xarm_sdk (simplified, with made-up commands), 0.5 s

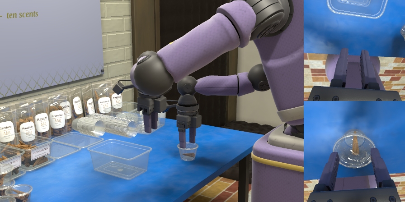R 423 -92 57, 0 0 -100, 0 -100 0, 48. L 416 109 160, 9 -12 -99, 3 -99 12, 18. Camera -245 1000 491, 58 -78 -23, -81 -59 -2
right.set_servo_cartesian([423.0, -91.8, 56.9, 179.9, -0.2, 0.1])
right.set_gripper_position(600)
left.set_servo_cartesian([415.8, 109.1, 159.6, 173.2, -5.1, 2.3])
left.set_gripper_position(230)

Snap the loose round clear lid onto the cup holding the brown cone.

right.set_servo_cartesian([404.6, -91.6, 64.7, 179.9, -0.1, 0.1])
right.set_gripper_position(850)
left.set_servo_cartesian([416.3, 109.0, 159.6, 173.2, -5.1, 2.3])
